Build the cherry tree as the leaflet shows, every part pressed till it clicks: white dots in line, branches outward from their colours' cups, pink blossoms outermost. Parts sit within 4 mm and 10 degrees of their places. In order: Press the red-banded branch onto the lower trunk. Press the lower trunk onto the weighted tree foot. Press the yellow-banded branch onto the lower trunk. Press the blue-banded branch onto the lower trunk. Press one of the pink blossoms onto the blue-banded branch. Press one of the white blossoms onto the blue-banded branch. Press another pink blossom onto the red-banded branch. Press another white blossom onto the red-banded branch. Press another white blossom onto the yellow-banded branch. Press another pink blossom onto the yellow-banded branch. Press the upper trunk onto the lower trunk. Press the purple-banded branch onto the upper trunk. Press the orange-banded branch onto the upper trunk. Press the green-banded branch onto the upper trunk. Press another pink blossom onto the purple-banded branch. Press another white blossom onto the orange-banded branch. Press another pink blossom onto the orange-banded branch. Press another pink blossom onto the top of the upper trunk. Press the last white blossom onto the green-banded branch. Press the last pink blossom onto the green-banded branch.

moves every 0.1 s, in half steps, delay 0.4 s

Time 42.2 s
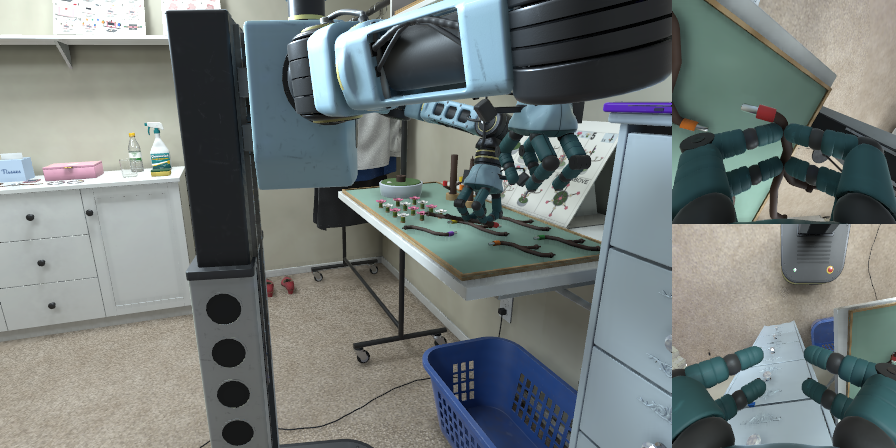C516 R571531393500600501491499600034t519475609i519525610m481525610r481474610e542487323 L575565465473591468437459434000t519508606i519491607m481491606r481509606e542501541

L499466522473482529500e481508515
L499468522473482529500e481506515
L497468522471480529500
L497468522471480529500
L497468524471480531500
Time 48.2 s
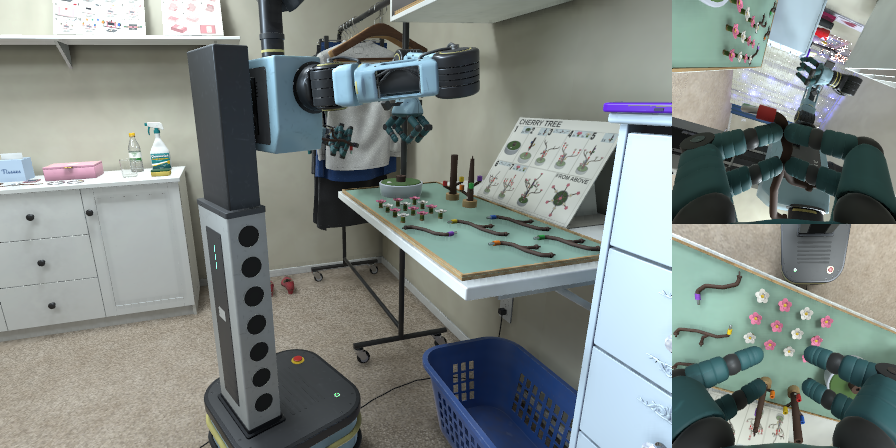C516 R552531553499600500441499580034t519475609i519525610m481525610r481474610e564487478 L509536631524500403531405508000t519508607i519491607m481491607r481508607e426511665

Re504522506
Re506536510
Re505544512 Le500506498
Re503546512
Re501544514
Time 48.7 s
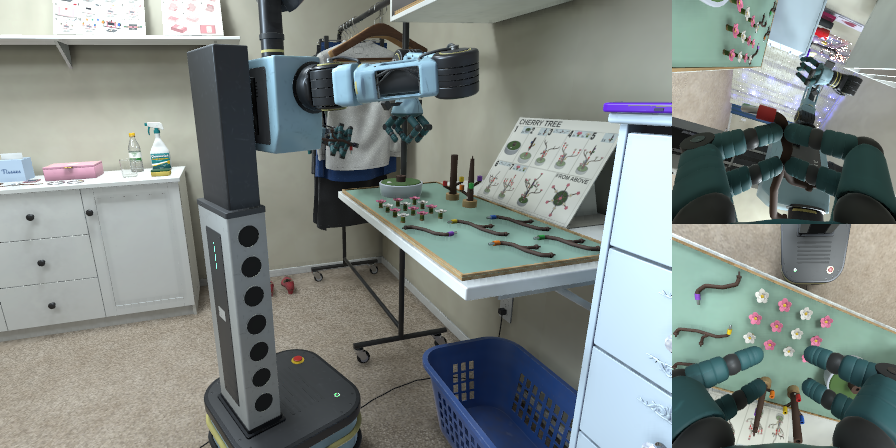C516 R552531553499600500441499580034t519475609i519525610m481525610r481474610e564488478 L509536631524500403531405508000t519508607i519491607m481491607r481508607e426511665

hold
hold
hold
hold
R504502500506506504500 L524498501
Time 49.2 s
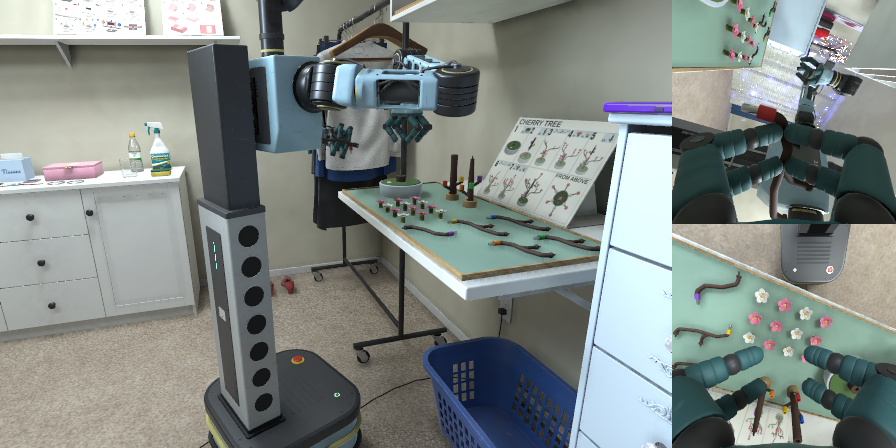C516 R552531553499600500440499580034t519475609i519525610m481525610r481474610e564497480 L509535631524500403531405508000t519508607i519491607m481491607r481508607e426511665

R510506502514512511500 L552498504
R518510503521518519500 L588498508
R524512503525522523500 L608498509
R526514505529524525500 L616496505
R526514505529526525500 L610494505
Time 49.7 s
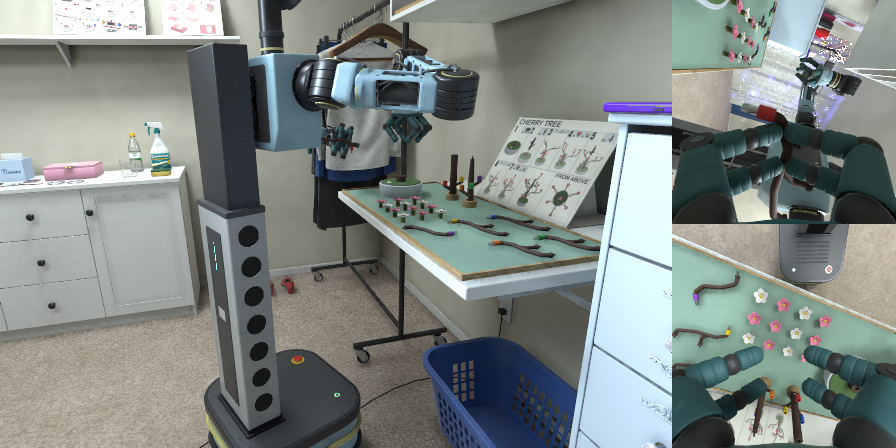C516 R552532553497600503443496582034t519475609i519525610m481525610r481474610e564498479 L513536631524500403531405508000t519508607i519491607m481491607r481508607e430511664

R524514507529526525500 L590494502
R524514507529526525500 L566496501502496500500
R524514507529526523500 L538496498
R524514507529526523500
R524514507531526523500
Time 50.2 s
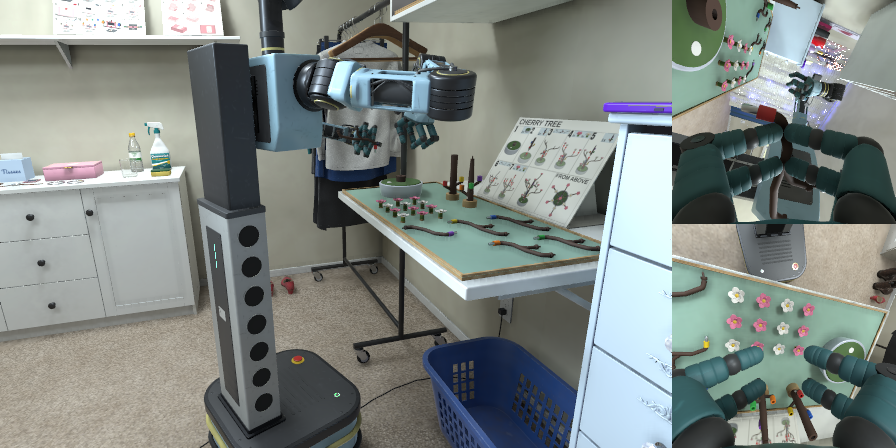C516 R557535555481595525461470587034t519475609i519525610m481525610r481474610e558497467 L536535633523500403531405508000t519508607i519491607m481491607r481508607e454515659

R524514509531526525500 L498498500
R524516509529526525500
R524516509529528525500
R522516509529528523500
R522514509529528523500
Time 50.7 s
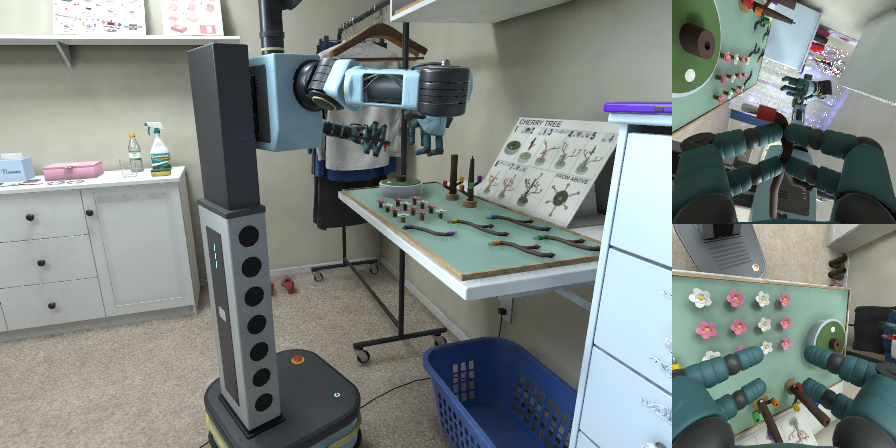C516 R563538558471581551489444582034t519475609i519525610m481525610r481474610e552495459 L541535633525500403531405508000t519508607i519491607m481491607r481509607e459514656

R520514511527528523500
R519516513527528523500
R519516513527528523500
R519516513527528523500
R519514513527530523500
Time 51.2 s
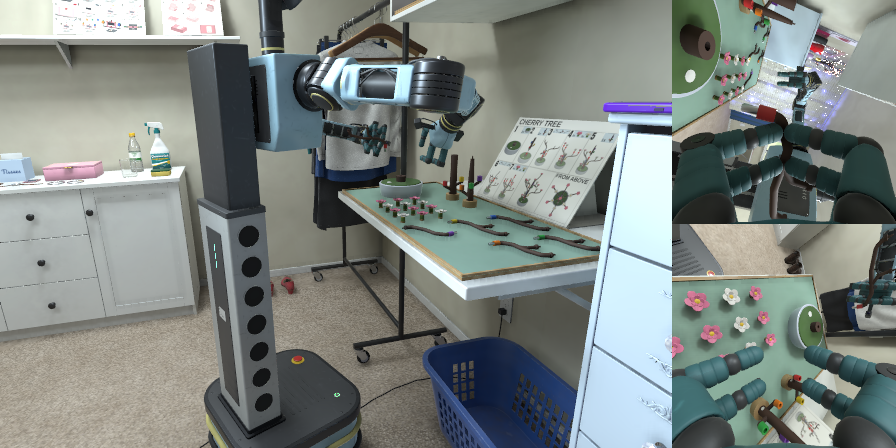C516 R568541561470564571514430570034t519475609i519525610m481525610r481474610e549494455 L541535633525500403531405508000t519508607i519491607m481491607r481509607e459514656

R519514515527530523500
R517514517527530523500
R517512519527530523500
R517512519527530523500
R517512519525532523500
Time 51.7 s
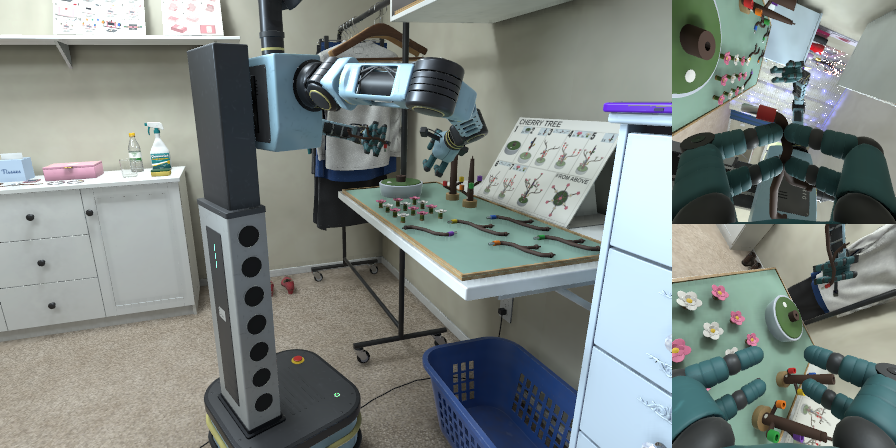C516 R573544564477543587540423549034t519475609i519525610m481525610r481474610e548495454 L541535633525500403531405508000t519508607i519491607m481491607r481509607e459514656

R517512521525532523500
R515510521525532523500
R515510523525532523500
R515510523523532525500
R515508525523534525500 Lt500491494m500516485r500483483
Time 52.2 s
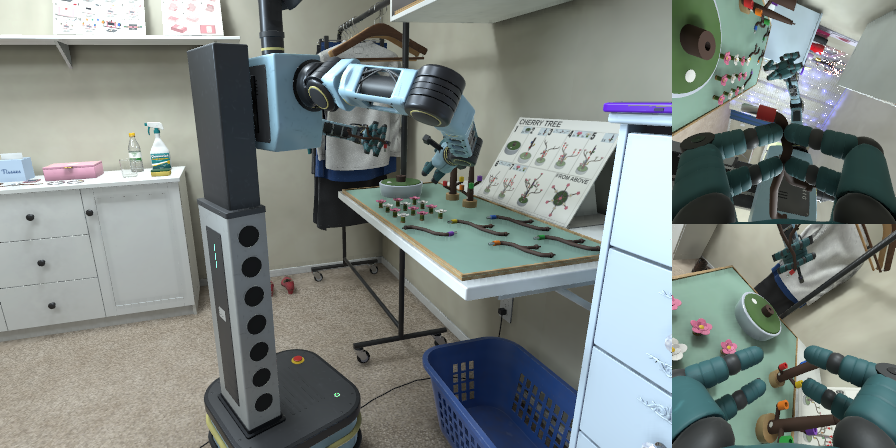C516 R578546569492523597562425523034t519475609i519525610m481525610r481474610e548499455 L541535633525500403531405507000t519508607i519491607m481491607r481509607e459514656

R515508525523534525500
R513508525523534523500e491554514
R513506525523534523500e487560515
R513504527521534523500e479568517
R513504529521534525500
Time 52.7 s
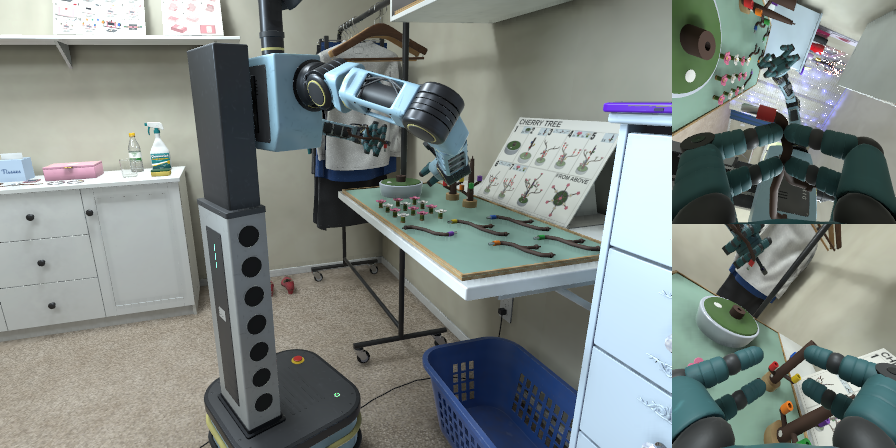C516 R582549574515505599578438491034t519475609i519525610m481525610r481474610e548509458 L541535633525500403531405507000t519508607i519491607m481491607r481509607e459514656

R513504529521536525500
R511502526521536525500
R511500525519536525500
R511498525519536525500
R511500526519536525500
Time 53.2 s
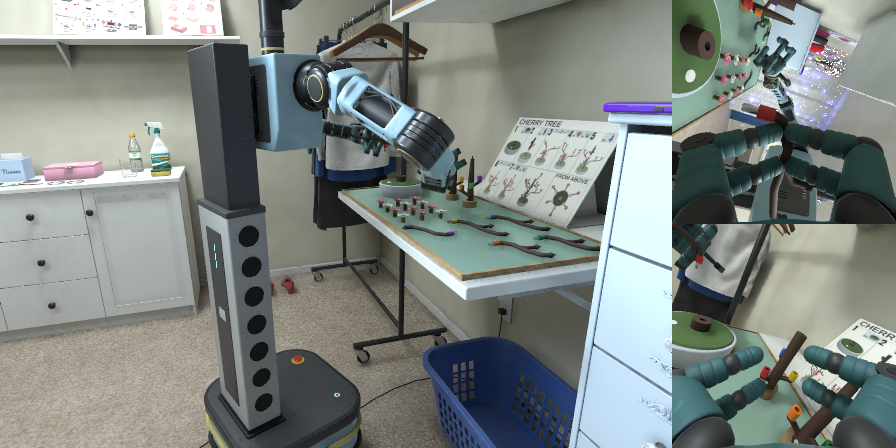C516 R586550580539495592582456463034t519475609i519525610m481525610r481474610e543523461 L541535633525500403531405507000t519508607i519491607m481491607r481509607e459514656

R511500528519536525500
R509500532517536525500
R509500532515536527500
R507500532513534527500
R505498528511532525500
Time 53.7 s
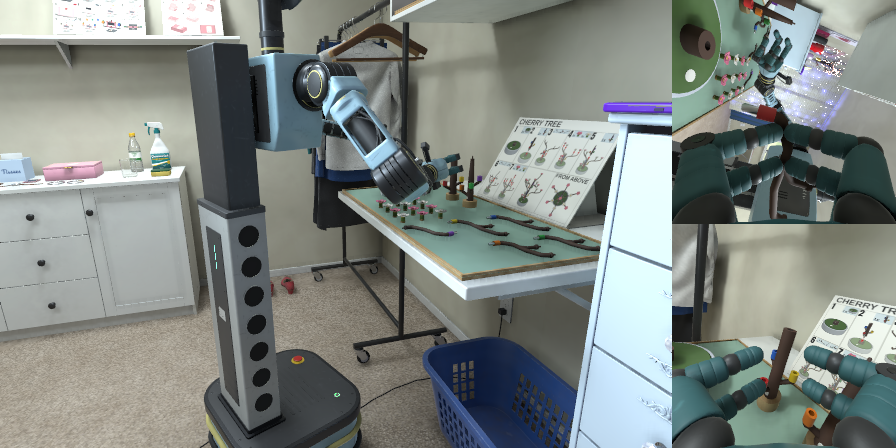C516 R589551586563493578575478438034t519475609i519525610m481525610r481474610e532541470 L541535633525500403531405508000t519508607i519491607m481491607r481509607e459514656

R503498522511528519500
R503496514509522514500e492520546
R502496506
hold
hold
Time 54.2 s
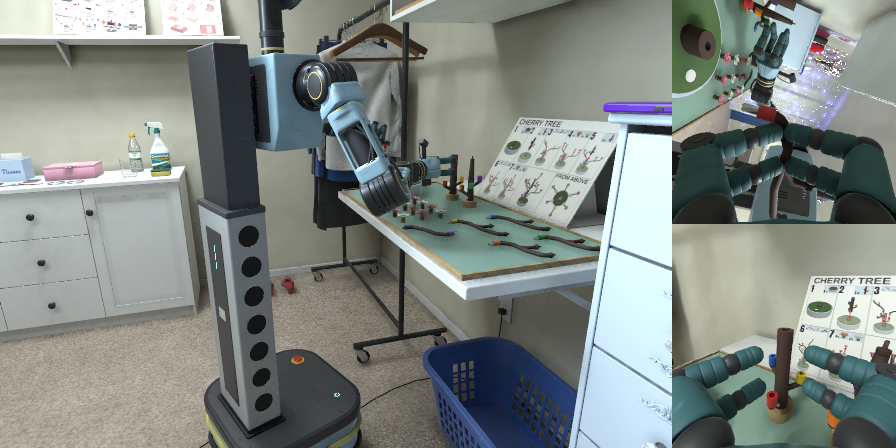C516 R591551592579499562562496421034t519475609i519525610m481525610r481474610e527550484 L541535633525500403531405508000t519508607i519491607m481491607r481509607e459514656

hold
R514498507502502500500
R529498517
R543498526
R547498530
R539498526
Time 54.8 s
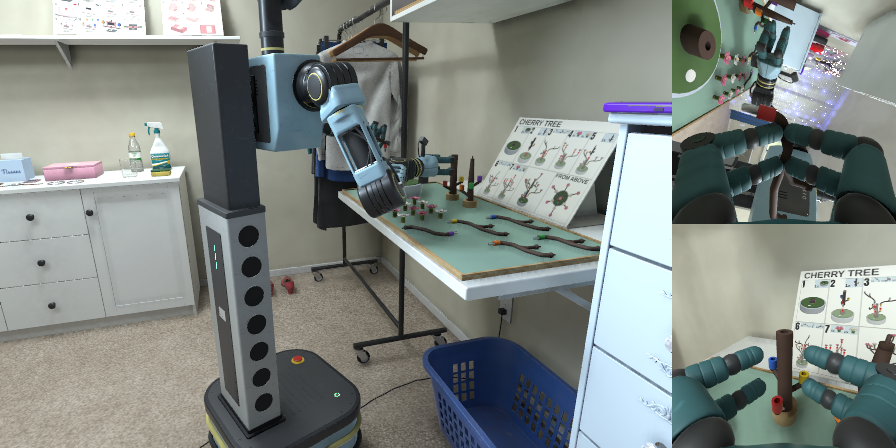C516 R592551593582500557557500418034t519475609i519525610m481525610r481474610e527551487 L541535633525500403531405508000t519508607i519491607m481491607r481509607e459514656

R529498519
R516498511
hold
hold
hold
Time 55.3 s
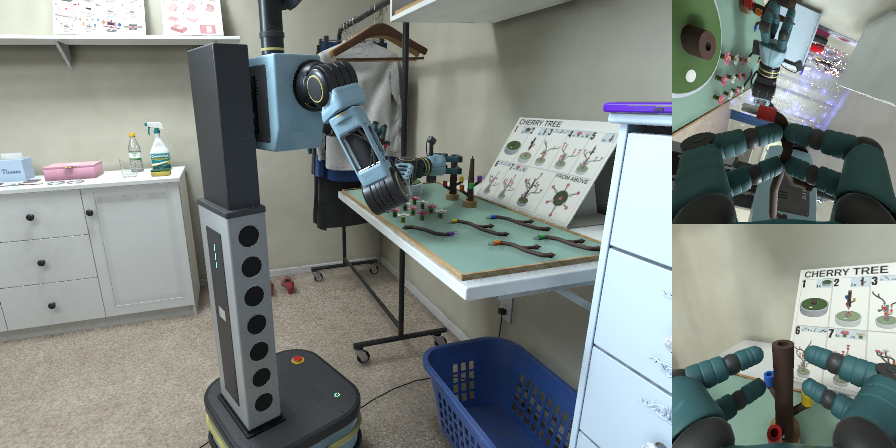C516 R601551598583500556556501417034t519475609i519525610m481525610r481474610e531551495 L541535634525500403531405508000t519508607i519491607m481491607r481509607e459514656

Rt500505499i500496499m500496499r500504499
hold
R500500498i500496499m500496499
Rt500505500i500495500m500495500r500505500
Ri500495500m500495500r500505500
Rt500504500i500495500m500495500r500505500
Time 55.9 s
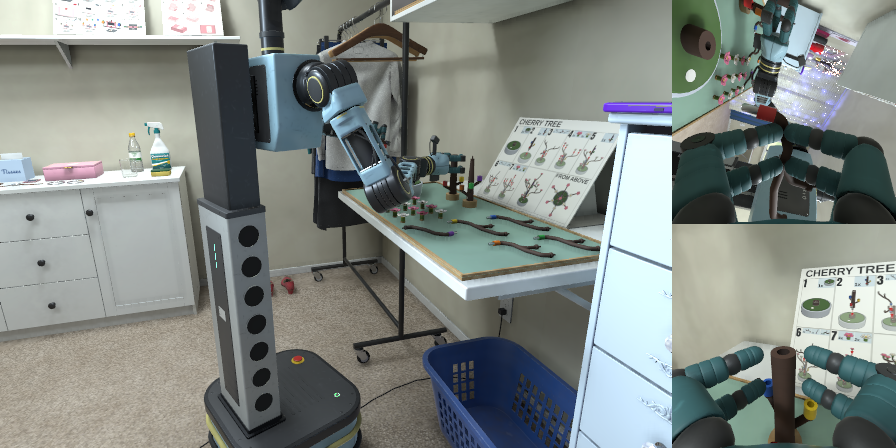C516 R602551599582500557557501418031t519477609i519524609m481524609r481476610e531551496 L541535633525500403531405508000t519508607i519491607m481491607r481509607e459514656

Rt500505500i500495500m500495500r500505500
Rt500500501i500495500m500501500r500501500
Rt500505497i500492495m500491495r500509495
Rt500510492i500484487m500483487r500517487
Rt500515487i500480480m500478480r500522480
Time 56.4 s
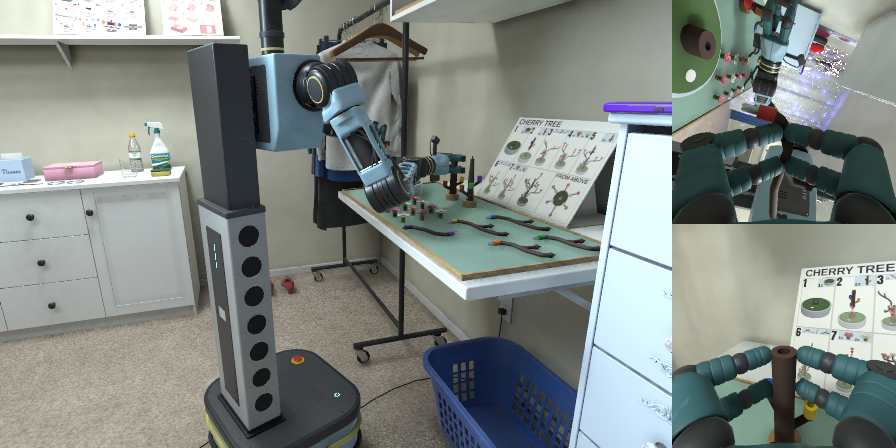C516 R602551599582500557557501418018t519483609i519517609m481518609r481482609e531551496 L541535633525500403531405508000t519508607i519491607m481491607r481509607e459514656

Ri500481482m500479481r500521481
Rt500513489i500481483m500480482r500520482
Rt500512490i500482484m500480483
hold
hold
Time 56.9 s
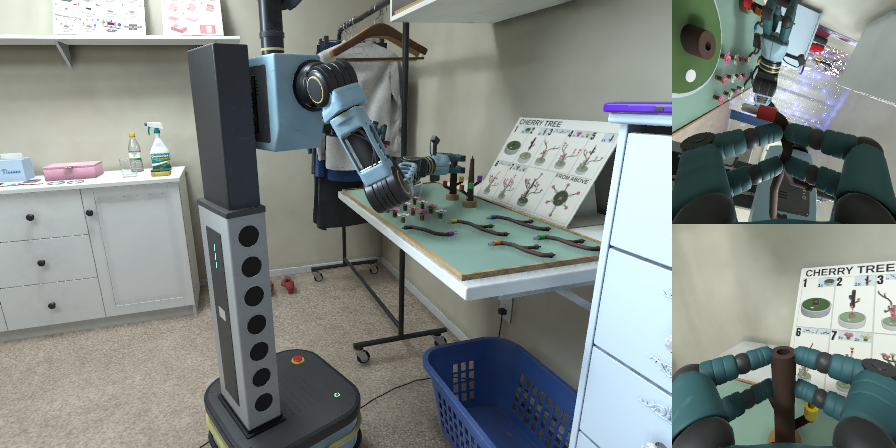C516 R602551599582500557557501418013t519485607i519515608m481516608r481484608e531551496 L541535633525500403531405508000t519508607i519491607m481491607r481509607e459514656

hold
R500498500
R500494500
R498474500
R492450500
R473432513
R449426528502500500500
R426432545
R412442552502500498500
R405452558
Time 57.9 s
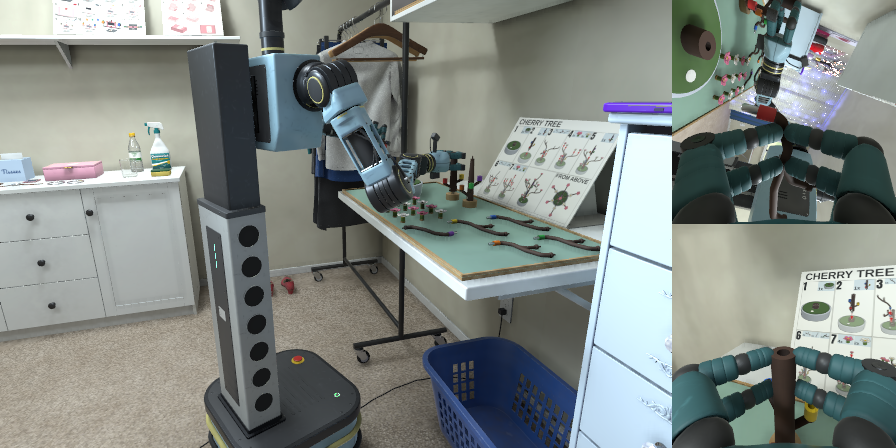C516 R601544600582500557557501418013t519485607i519515608m481516608r481484608e533550496 L541535633525500403531405508000t519508607i519491607m481491607r481509607e459514656

R401458558
R399460558e471508569
R399464558500500500500e469506571
R404474554e467502567
R414488548
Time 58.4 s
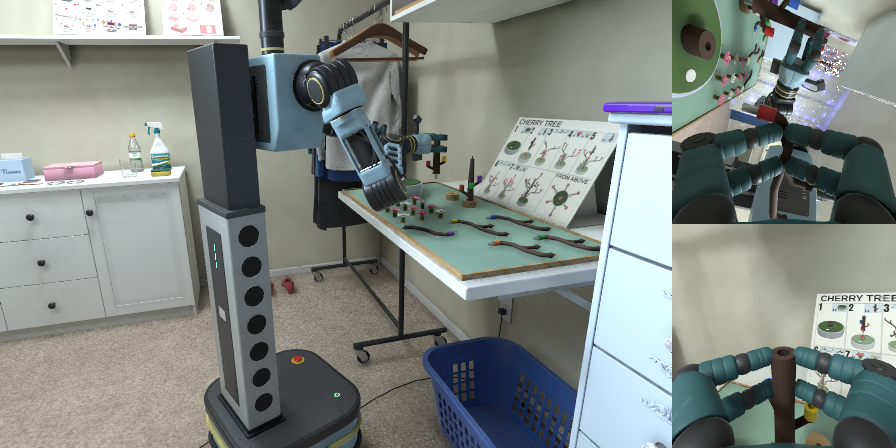C516 R585533610583499556556501417013t519485607i519514608m481516608r481484608e529553507 L541535634525500403531405508000t519508607i519491607m481491607r481509607e459514656

R438508533500500500500
R465524518
R486522505
hold
hold
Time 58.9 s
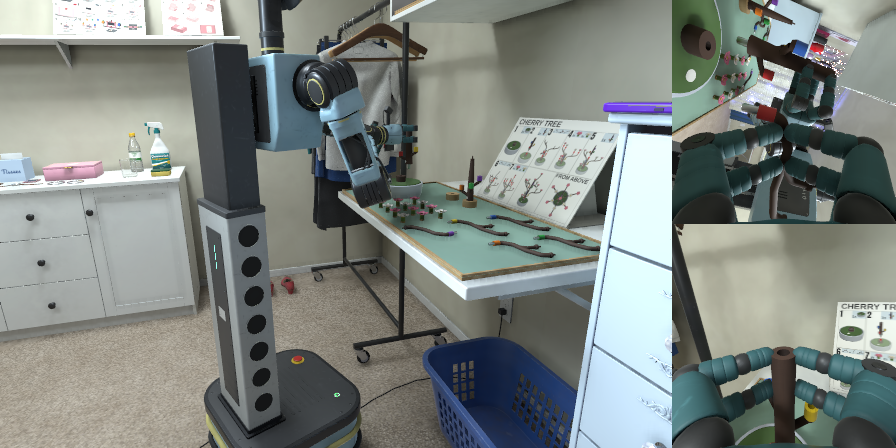C516 R565528622583499556556501417013t519485607i519514608m481516608r481484608e521554519 L541535634525500403531405508000t519508607i519491607m481491607r481509607e459514656

hold
hold
R500502498498498502500
R500506498498496502500
R502508498498494504500
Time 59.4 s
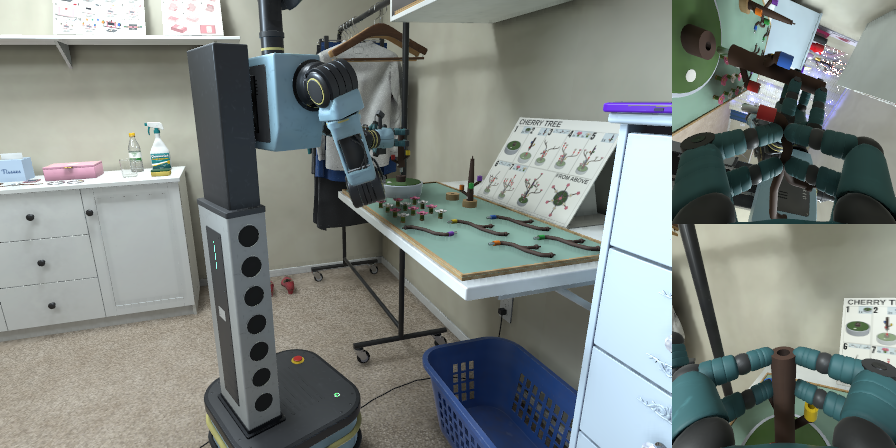C516 R562531624583499556556501417013t519485607i519514608m481516608r481484608e520554520 L541535634525500403531405508000t519508607i519491607m481491607r481509607e459514656

R502510498498494504500
R502510498
R500512498500496500500
R498514498
R498514496
R498508496500500500500
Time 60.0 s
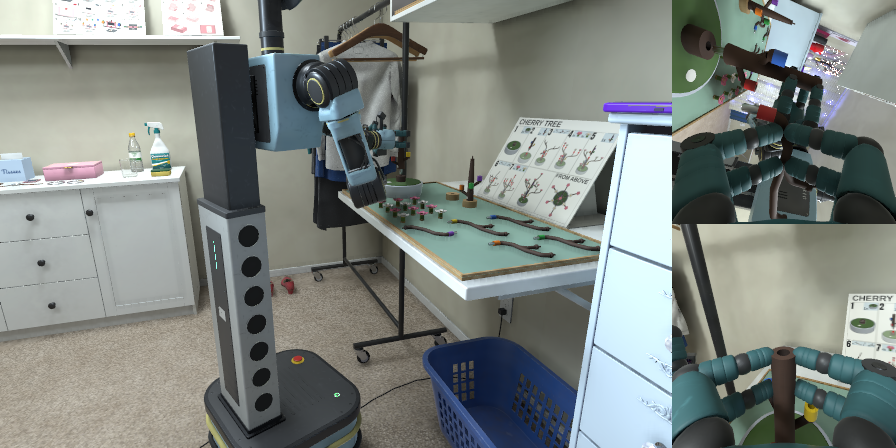C516 R562533624581502559559500419013t519485607i519514608m481516608r481484608e521554518 L541535634525500403531405508000t519508607i519491607m481491607r481509607e459514656

hold
R500500498
hold
hold
R498500498
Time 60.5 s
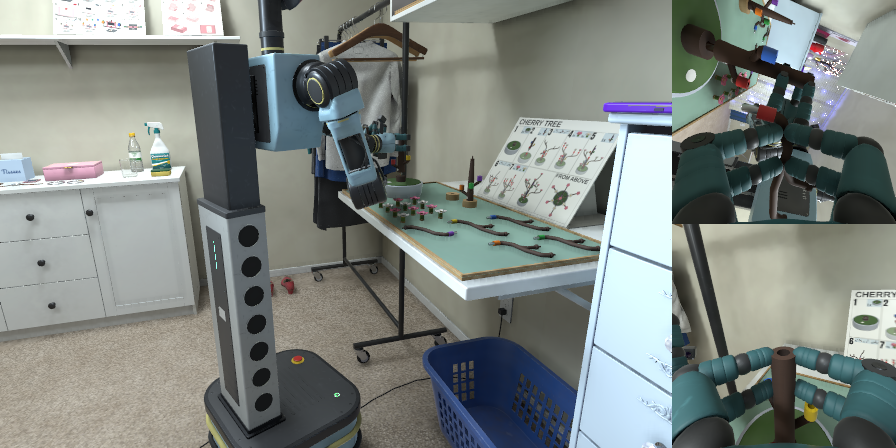C516 R562536624580502560560500420013t519485607i519514607m481516608r481484608e521555517 L541535634525500403531405508000t519508607i519491607m481491607r481509607e459514656

R498502498
R498506498
R498510498
R500514496t500512491i500482485m500480482r500520481
R500516496
R500516496502502500500
R498516498
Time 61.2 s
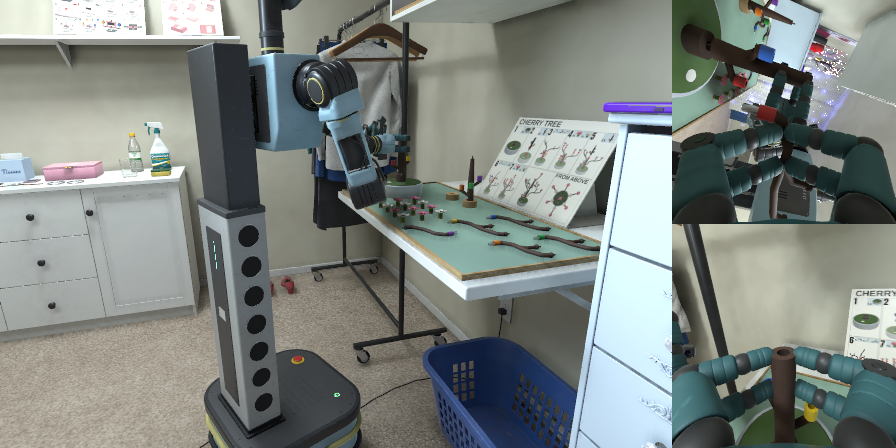C516 R562537624580502560560500420013t519485607i519514608m481516608r481484608e520555517 L541535634525500403531405508000t519508607i519491607m481491607r481509607e459514656

R498518498
R500522498
Rt500513490i500481483r500520483
hold
R500512498
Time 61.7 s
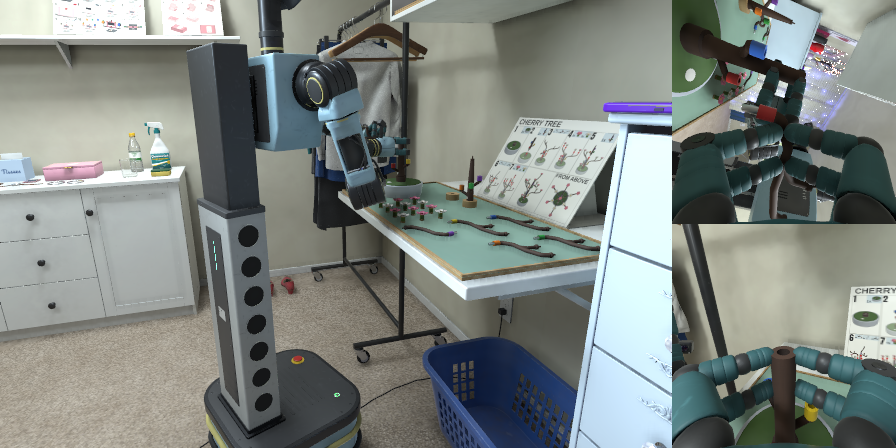C516 R562539624581500559559501419013t519485607i519514608m481516608r481484608e520555517 L540535633525500403531405508000t519508607i519491607m481491607r481509607e459514656

R500504498
R498496498500500500500
R498490498
R498490496
hold
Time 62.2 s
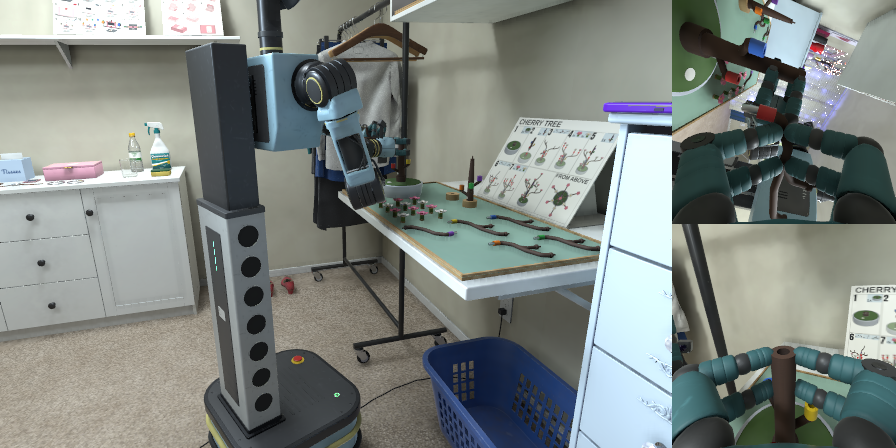C516 R562539624581502559559501419013t519485607i519514607m481516608r481484608e520555517 L540535633525500403531405508000t519508607i519491607m481491607r481509607e460514656

hold
hold
Rt500510493i500485488m500484488r500516488
Rt500503498i500494497m500494497r500506497
Rt500499500i500501500m500501500r500499500
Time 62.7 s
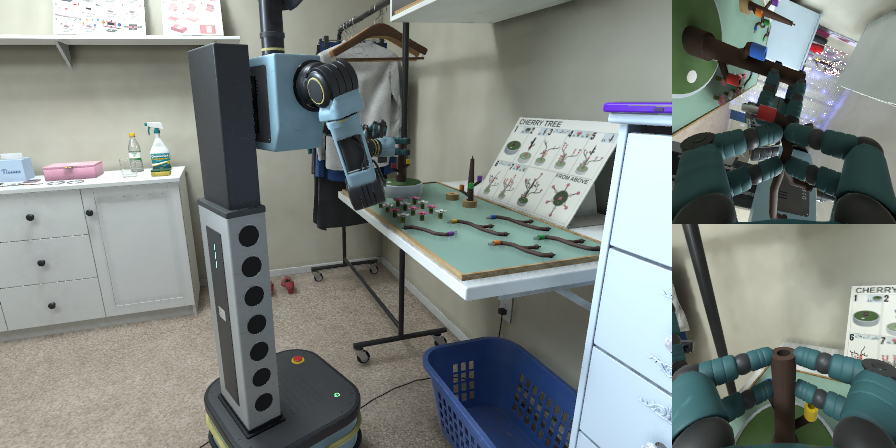C516 R562539624580501559559501420013t519485607i519514608m481516608r481484608e520555517 L541535634525500403531405508000t519508607i519491607m481491607r481509607e459514656

Rt500497500i500503500m500503500r500497500
R500492498t500495500i500505500m500505500r500495500
Rt500492501i500509500m500507500r500493500 Lt500491495i500517483m500516486r500483482
L500500498
Ri500505501
Rt500499501
hold
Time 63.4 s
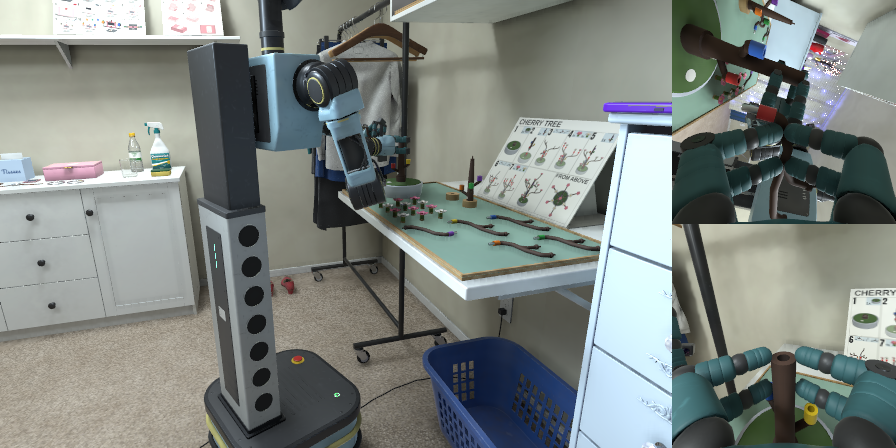C516 R562537624581501559559501419024t519479608i519520608m481521609r481479609e520555517 L540535633525500403531405508000t519508607i519491607m481491607r481509607e459514656

R494500494
R477502481e499504488
R460506464500498500500 L500498494
R456516442496490496500 L503498480
R465530424492480492500 L506500460
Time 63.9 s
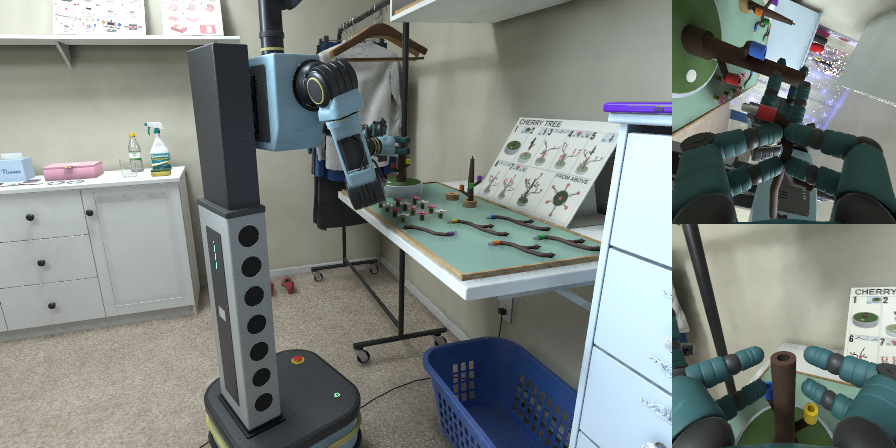C516 R562538624581501559559501419033t519475609i519525609m481525609r481475609e520555517 L541535634525500403531405508000t519508607i519491607m481491607r481509607e459514656

R490542415489470487500 L511502432e494504502
R510548416487462487500 L516504415500500498500e496506500
R528548419485460487500 L520510413
R535548423480460489500 L519516423
R539544424478460489500 L514524449
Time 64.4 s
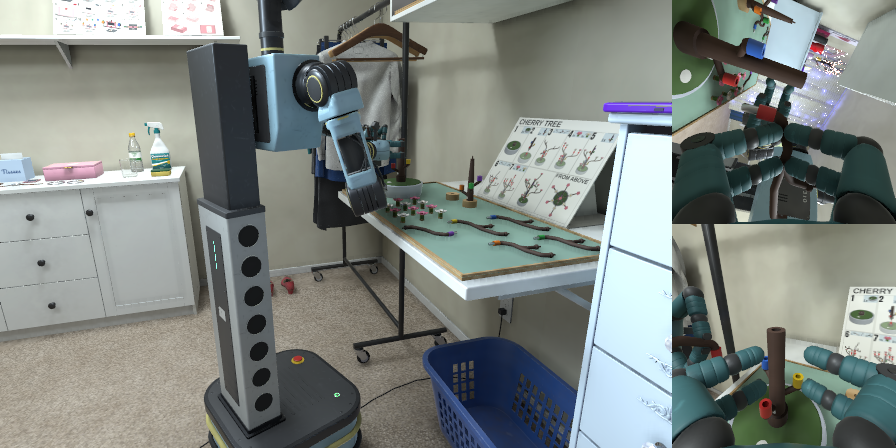C516 R555543611572501569569494428033t519476609i519525609m481525609r481475609e521556501 L542535626525500403531405507000t519508607i519491607m481491607r481509607e458515657

R541540426476460491500 L507528472
R541534426474462493500 L500522490
R543530426472464495500 L498512496
R543524422468466497500
R544520420466468499500
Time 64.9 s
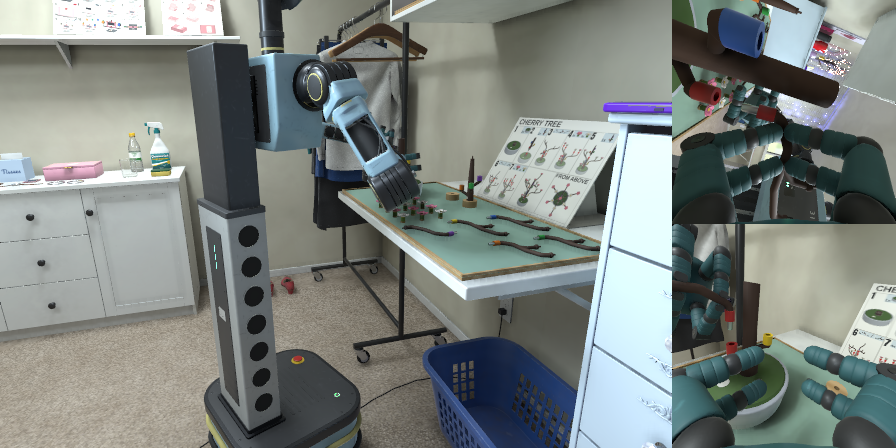C516 R562553596551506586585480451033t519476609i519525609m481525609r481475609e535541473 L546539614525500403530405508000t519508607i519491607m481491607r481509607e460518655

R541516424466470499500
R535514427464470498500
R533512429464472500500
R533508427464474500500
R533506423462476500500
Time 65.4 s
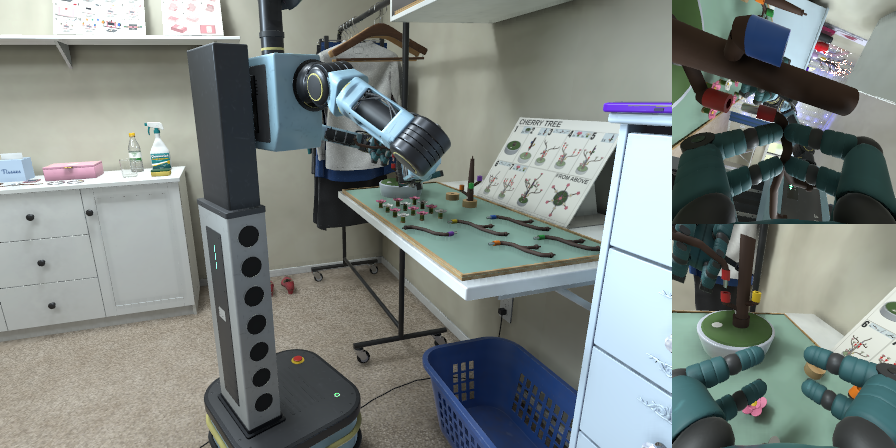C516 R572559578527528592594470482033t519476609i519525609m481525609r481475609e544517458 L546541614525500403530405508000t519508607i519491607m481491607r481509607e460518654

R531506421460478500500
R529510421458480500500
R527514427456482500500
R525514431456484498500
R523512435454484498500
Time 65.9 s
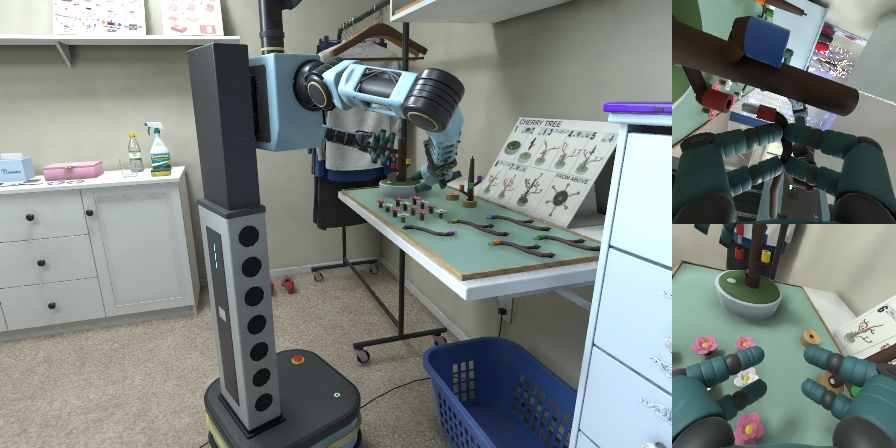C516 R578561564511550586595468507033t519476609i519525609m481525609r481475609e547497454 L546541614525500403530405508000t519508607i519491607m481491607r481509607e460518654

R519512437454484498500
R517512439456486498500
R515516441456486496500
R515518443454488496500
R512518444454488496500
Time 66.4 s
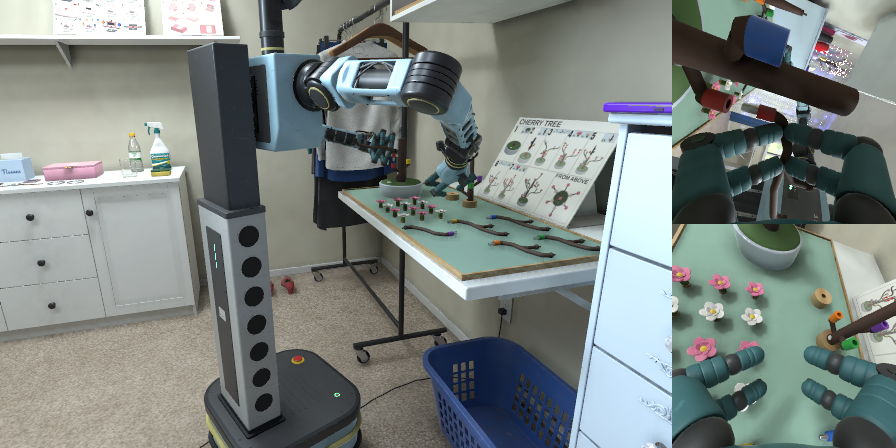C516 R583565549501575566592474528033t519476609i519525609m481525609r481475609e546492452 L546541614525500403530405508000t519508607i519491607m481491607r481509607e460518654

R510520444454488496500
R510520446454488496500
R508520448454488496500
R508520452456490496500 Lt500491494i500517482
R508518454458490494500e519520521
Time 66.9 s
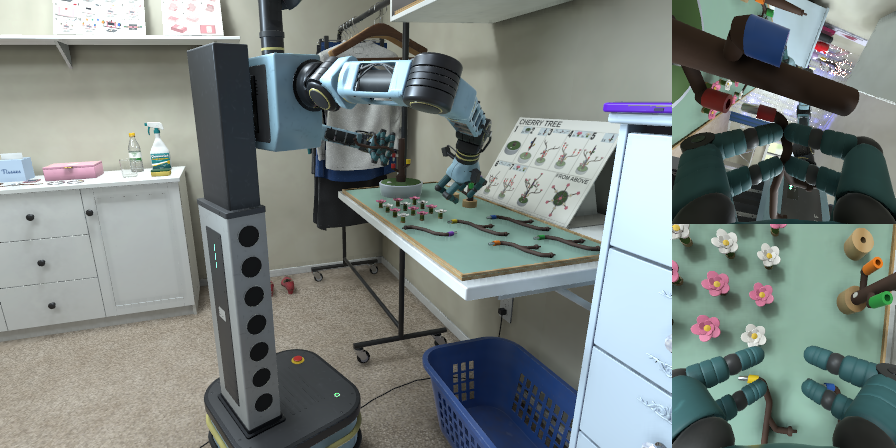C516 R586569535498593538588484544033t519476609i519525609m481525609r481475609e547493453 L546541614525500403530405508000t519508607i519491607m481491607r481509607e460518654

R506516464466492495500e517514519
R503510474474494497500
R501506486484496497500
hold
hold
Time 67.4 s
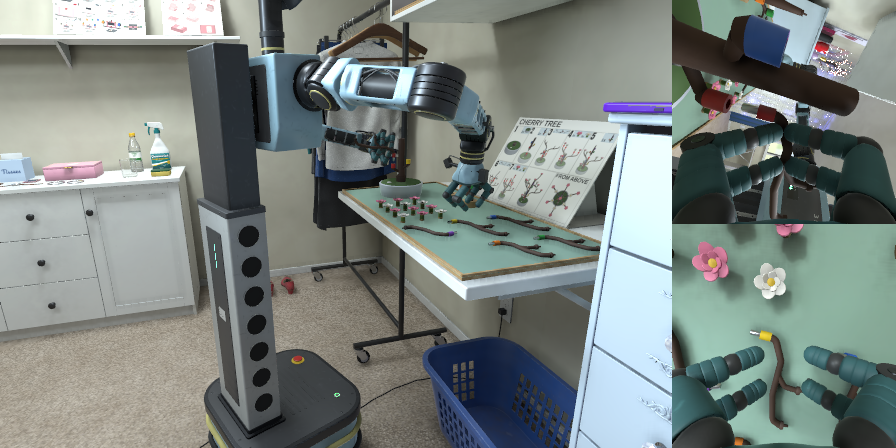C516 R589573523499600508585496553033t519476609i519525609m481525609r481475609e550497456 L546541614525500403530405508000t519508607i519491607m481491607r481509607e460518654

hold
hold
hold
R496500502 L496498502
R494500504 L496498504
hold
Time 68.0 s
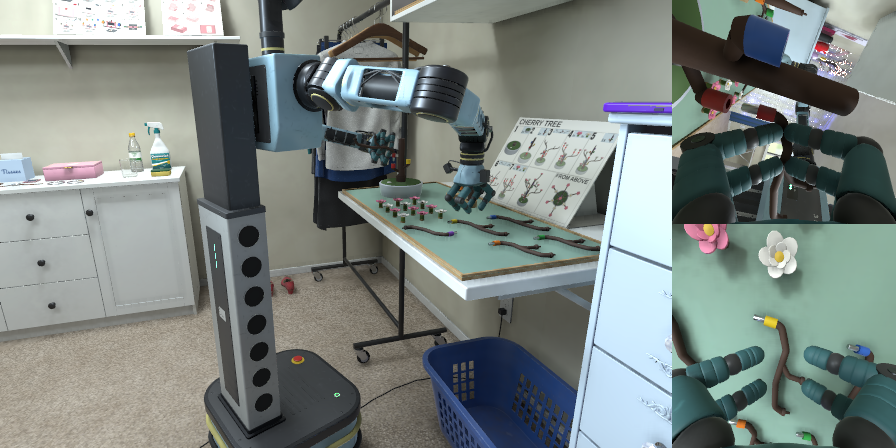C516 R589574521500600501584499555033t519476609i519525609m481525609r481475609e551498458 L546541614525500403530405508000t519508607i519491607m481491607r481509607e460518654

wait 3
L496500500498498500500
L496502500
L496504502496496498500
L496504502496496498500
L496504502494496498500
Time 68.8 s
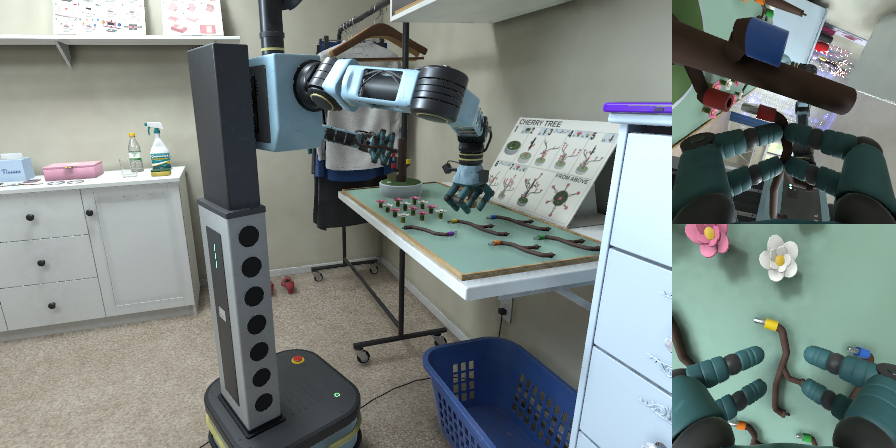C516 R589574521500600501584499555033t519476609i519525609m481525609r481475609e551498458 L546541614525500403530405508000t519508607i519491607m481491607r481509607e460518654

L496504502496496498500
L496506502
L496510500
L498514500
L498514500
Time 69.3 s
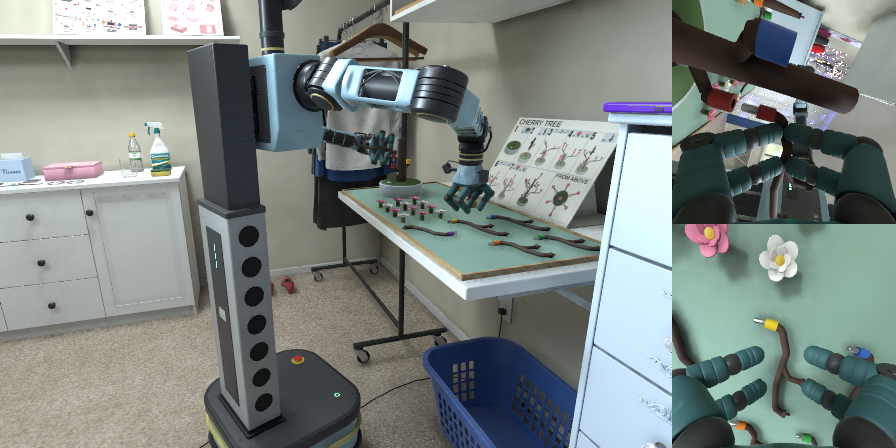C516 R589574521500600501584499555033t519476609i519525609m481525609r481475609e551498458 L546542614527497404529405511000t519508607i519491607m481491607r481509607e458520654

hold
L496504500
hold
hold
hold
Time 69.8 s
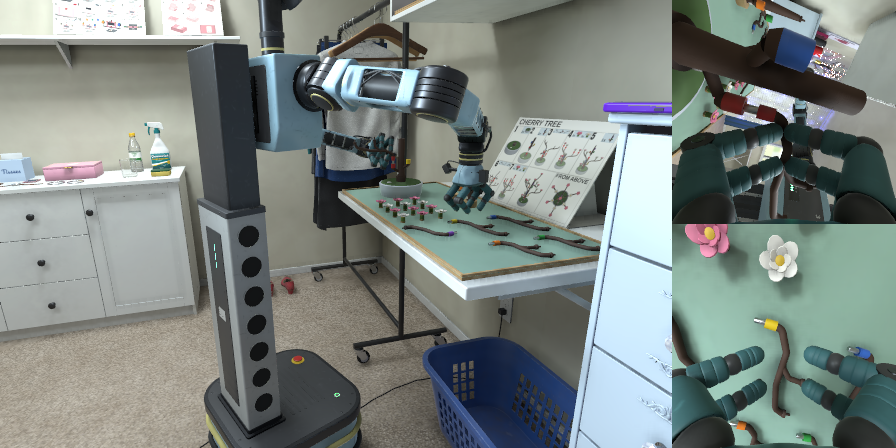C516 R589574521500600501584499555033t519476609i519525609m481525609r481475609e551498458 L546544615528496404528405512000t519508607i519491607m481491607r481509607e459521653

L498500500i500517481m500515487
L498502500498502500500
L498506500
L496512498
L498514500
L496516500
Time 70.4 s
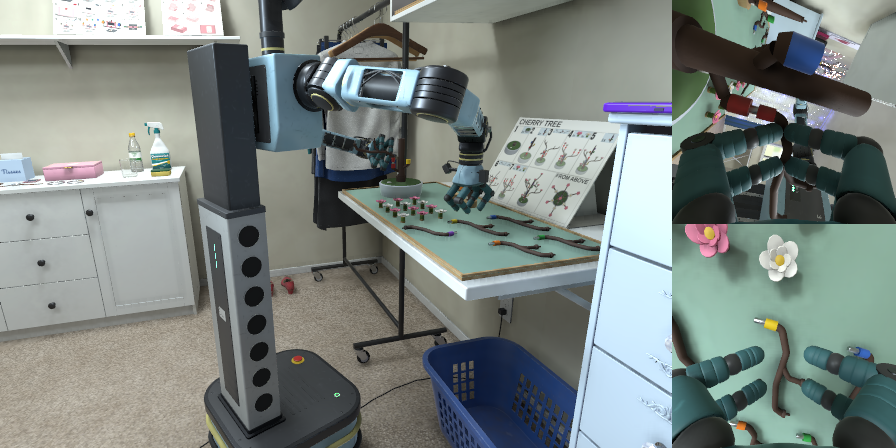C516 R589574521500600501584499555033t519476609i519525609m481525609r481475609e551498458 L546545615528496404528405512000t519508607i519491607m481491607r481509607e459521653

L498518500
R500500502 L498520500
hold
Lt500489490i500516485m500516485r500483484
L498510500
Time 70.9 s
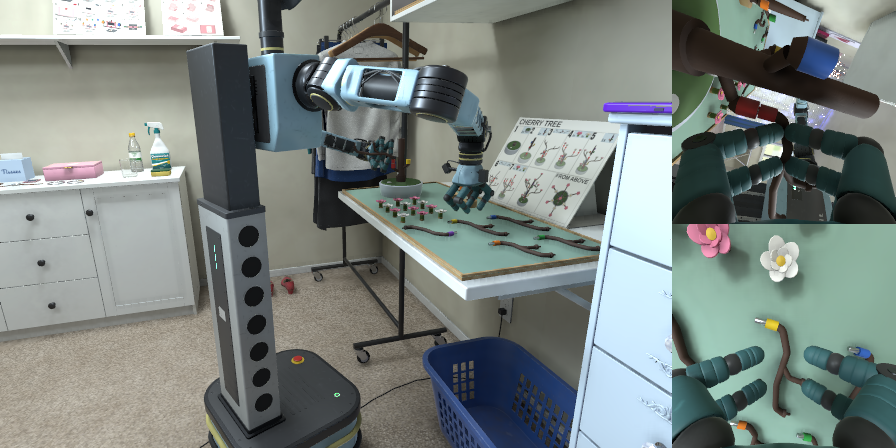C516 R588574521501600501584499555033t519476609i519525609m481525609r481475609e551498458 L545547615527495404527405512000t519508607i519492607m481491607r481509607e461522651

L498502500
L498494500
L498490500
L498488498
hold
